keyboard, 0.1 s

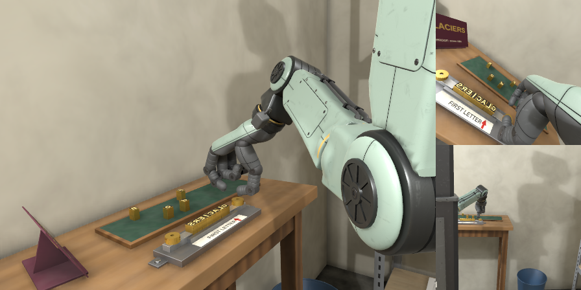R 17 234 669, -4 100 3, -78 -5 62, 14, tips 22 33 129, 23 80 130, 8 52 89, -13 49 80. Base. Camera 285, -1 19 98, 100 6 0

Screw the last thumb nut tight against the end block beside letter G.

> d1 r18 w4 q1 z11 thumb 0 -3 0 index -1 3 0
